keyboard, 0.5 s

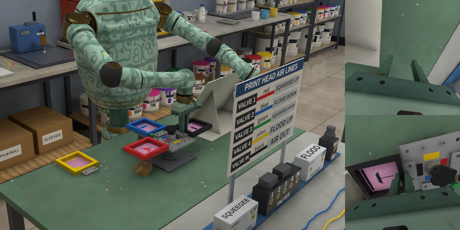R 67 719 1550, 1 100 0, -66 0 -75, 12. L 335 728 1683, 0 100 0, 75 0 -66, 50. Base. Camera 830, 1 39 92, 100 -3 0

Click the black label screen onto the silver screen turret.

R> d1 f7 x12
